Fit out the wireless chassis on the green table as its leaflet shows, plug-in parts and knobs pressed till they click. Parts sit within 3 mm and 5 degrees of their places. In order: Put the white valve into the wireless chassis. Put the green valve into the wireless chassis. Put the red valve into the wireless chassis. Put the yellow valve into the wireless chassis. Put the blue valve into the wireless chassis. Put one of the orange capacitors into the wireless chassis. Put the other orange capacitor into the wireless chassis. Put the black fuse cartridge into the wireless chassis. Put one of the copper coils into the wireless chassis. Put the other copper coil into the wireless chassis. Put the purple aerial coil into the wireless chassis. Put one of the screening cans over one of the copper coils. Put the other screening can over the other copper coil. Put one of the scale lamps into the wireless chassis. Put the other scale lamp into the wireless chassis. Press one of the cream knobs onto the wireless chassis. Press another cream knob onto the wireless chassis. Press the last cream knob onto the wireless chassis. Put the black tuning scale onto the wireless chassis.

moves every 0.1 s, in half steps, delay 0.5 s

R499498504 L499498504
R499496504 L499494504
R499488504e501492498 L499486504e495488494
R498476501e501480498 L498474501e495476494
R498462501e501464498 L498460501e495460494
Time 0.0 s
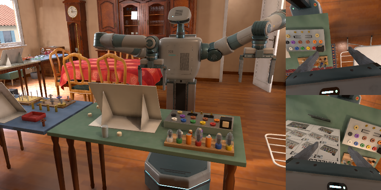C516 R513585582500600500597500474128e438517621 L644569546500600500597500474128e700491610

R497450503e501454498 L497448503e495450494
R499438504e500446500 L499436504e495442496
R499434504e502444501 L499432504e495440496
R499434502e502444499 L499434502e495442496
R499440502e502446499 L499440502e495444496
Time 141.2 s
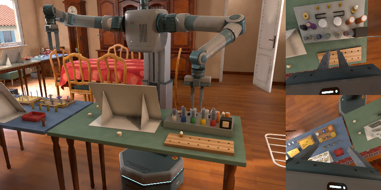C516 R343535672500600500564500423128e348481755 L568604541500600501594500466029e630498590

L491560495
L500538500
L504518501
hold
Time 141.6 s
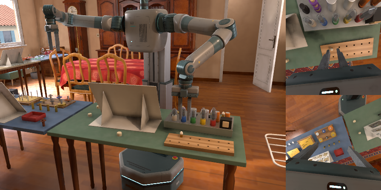C516 R343535672500600500564500423128e348481755 L551615531501600501595500467029e613503576

L501500502500500500500
hold
hold
hold
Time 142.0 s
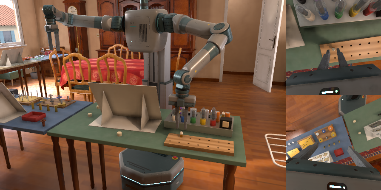C516 R343535672500600500564500423128e348481756 L549625530500600500595500468029e605508572

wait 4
L501520502
L501542502
L501556502
L500550500
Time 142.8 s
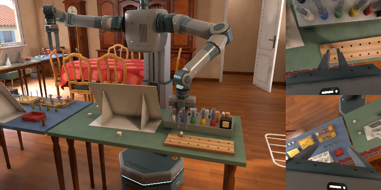C516 R343535672500600500564500423128e348481756 L549625530500600500595500468029e605509572

L502532501
hold
hold
L501500502
hold
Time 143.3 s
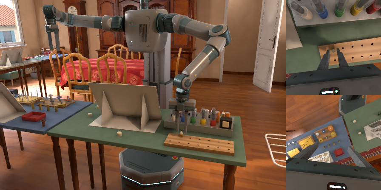C516 R343535672500600500564500423128e348481756 L549631530500600500595500468029e603512571

hold
hold
L501498502500500500471
hold
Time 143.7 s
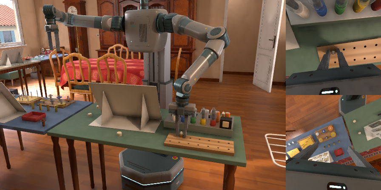C516 R343535672500600500564500423128e348481756 L549635530500600500595500468029e601514571

L501496502
hold
L500492500
L500470500
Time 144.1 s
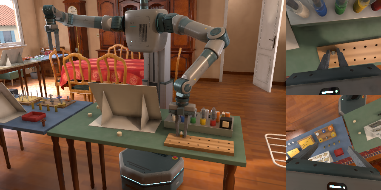C516 R343535672500600500564500423128e348481756 L549635530500600500595500468029e601514571

L501442504
L503408518e536456512
L505388535e548446520
L507384560500502500500
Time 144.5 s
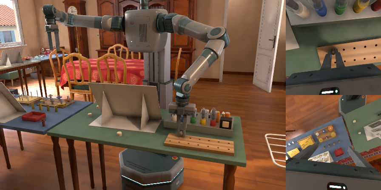C516 R343535672500600500564500423128e348481756 L549635530500600500595500468015e601514571

L511392584
L514408604502504501500
L514424617
L515440627
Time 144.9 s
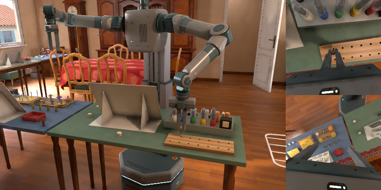C516 R343535671500600500564500423128e348481756 L549625531500600500595500468015e605510572

L515454634502504501500
L516470640
L515484642502504501500
L517504642502504499500
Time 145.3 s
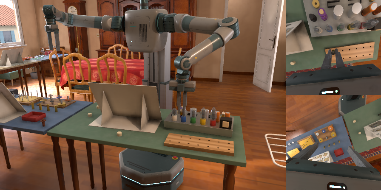C516 R343535672500600500564500423128e348481756 L551607545500600499594500466015e617501579

L516522638
L515550627502504501500
L513572608
L509588578
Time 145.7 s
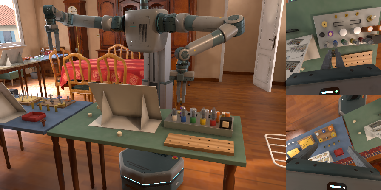C516 R343535672500600500564500423128e348481755 L553600567500600499594500465015e628498588

L505590547e464532465
L503572524e467528470
L502546509
hold
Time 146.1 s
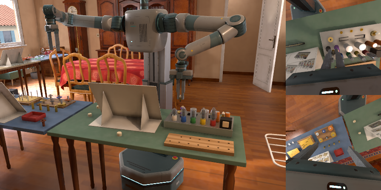C516 R343535672500600500564500423128e348481755 L556605589500600499593499463015e632499593

hold
L501500502
hold
hold
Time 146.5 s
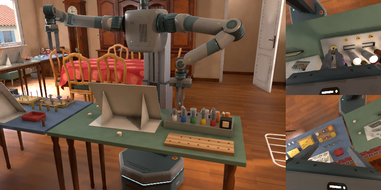C516 R343535672500600500564500423128e348482755 L557619597500600500593500462015e627504588

hold
hold
hold
L500500500
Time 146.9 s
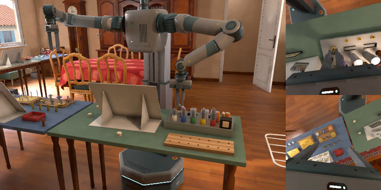C516 R343535672500600500564500423128e348482755 L557621598500600500593500462015e626505588

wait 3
L502506501
L502514501
L502520501
L501524502
L501528502
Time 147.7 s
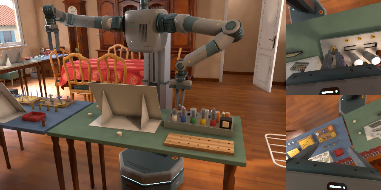C516 R343535672500600500564500423128e348482755 L557621597500600500593500462015e626505587

L501528502
L500516500
L500500500
L500498500
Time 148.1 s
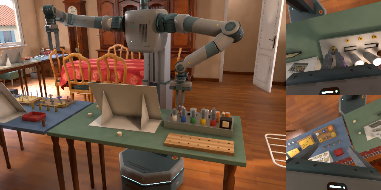C516 R343535672500600500564500423128e348482755 L557623597500600500593500462015e625506587

hold
hold
hold
L500496500500500500537
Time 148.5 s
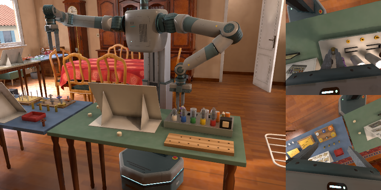C516 R343535672500600500564500423128e348482755 L557626597500600500593500462015e624508586

hold
hold
hold
hold
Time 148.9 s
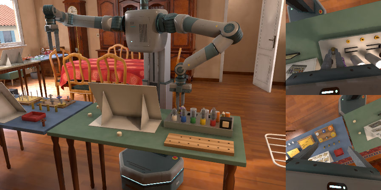C516 R343535672500600500564500423128e348482755 L557626597500600500593500462015e624508586

L499494502
L499474502
L496454501
L473440500500496500500
L444436500500492500500
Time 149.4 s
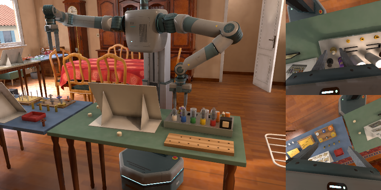C516 R343535672500600500564500423128e348482755 L557626597500600500593500462052e624508586

L411438499500486500500
L388440499500484500500e410516428
L373446501500482500500
L368448501500482500500
